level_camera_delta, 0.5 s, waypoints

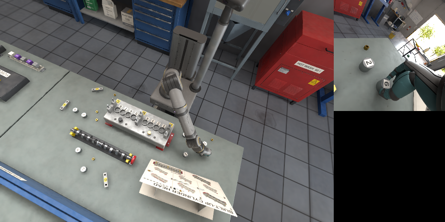R 325 963 239, 0 100 0, 97 0 -24, 16, tips 13 19 105, 13 58 106, 5 36 62. Base. Camera 990, 9 87 48, 99 -10 0

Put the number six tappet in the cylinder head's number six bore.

R467448514500500501485t501512497i501488497m500500495 B500500500
